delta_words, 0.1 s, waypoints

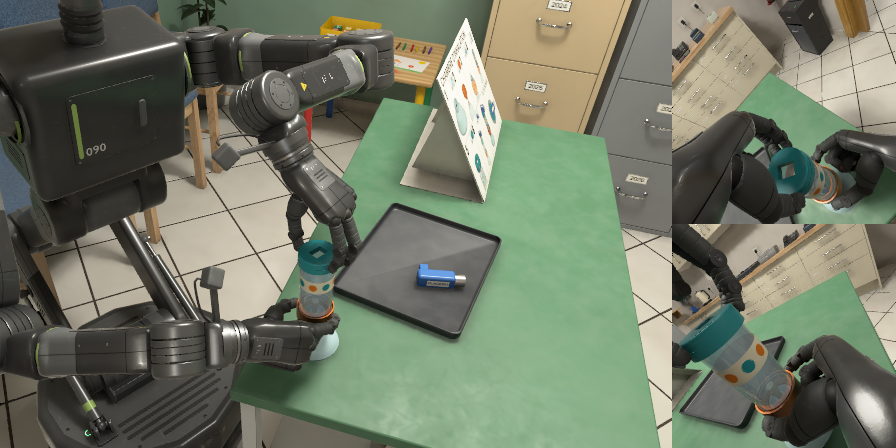R 7 652 629, 40 34 85, 91 0 -42, 34, tips 15 13 124, 15 80 125, 6 45 63, -10 42 56, -22 41 51. L 10 538 633, 1 100 0, -84 1 54, 49, tips 14 -13 124, 24 -76 125, 7 -78 125, -10 -43 56, -22 -42 51. Base. Camera 729, 4 61 79, 100 -6 0

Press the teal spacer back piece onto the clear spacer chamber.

R down 2 near 2 tipaway 0 close 15t500524496i503476496m500500500r500499501l500500501 L up 4 tipaway 1 close 15t503470494i498514498m499516496r500500500l500500500 B500500500
